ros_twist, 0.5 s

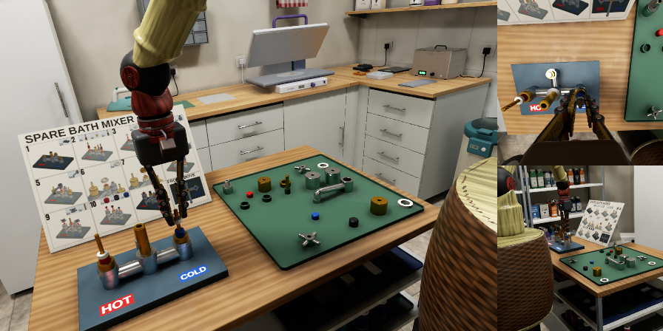R 544 387 135, -1 0 -100, -8 -100 0, 17. Base. Camera -20 533 486, 78 -46 -42, -54 -84 -7

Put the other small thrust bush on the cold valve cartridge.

twist: {linear: {x: -0.001, y: -0.001, z: -0.023}, angular: {x: 0.00, y: 0.00, z: 0.00}}
gripper: {position: 0.007}
cmd_vel: {linear: {x: 0.000, y: 0.000}, angular: {z: 0.000}}
